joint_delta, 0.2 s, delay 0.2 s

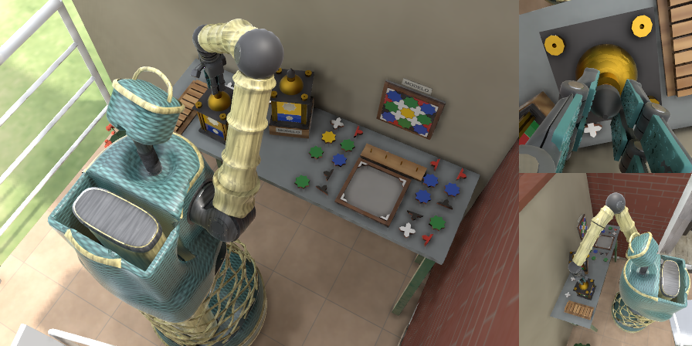R joints 157 4 47 119 -25 -50 91, 500 102 257, 0 0 -100, 51 86 0, 24. Torso joints 617. Base. Camera -401 -694 1678, 40 29 -87, 49 -87 -6

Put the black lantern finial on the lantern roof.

R499488495505496513504491 B500500500
